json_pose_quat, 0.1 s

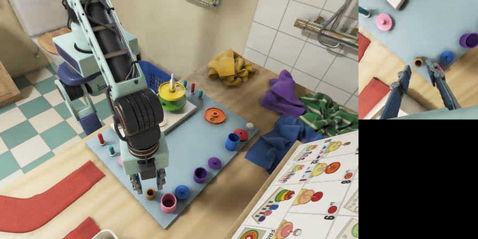R 609 -201 82, 0 1 -100, 51 86 1, 42. Base. Camera 839 -351 634, -46 50 -74, 70 71 4
{"arm": {"position": [0.609, -0.201, 0.082], "rotation": [0.003, -0.266, -0.964, -0.005], "gripper": 0.042}, "base": [0.000, 0.000, 0.000]}

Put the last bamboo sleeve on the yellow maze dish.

{"arm": {"position": [0.609, -0.200, 0.083], "rotation": [0.001, -0.266, -0.964, -0.005]}}
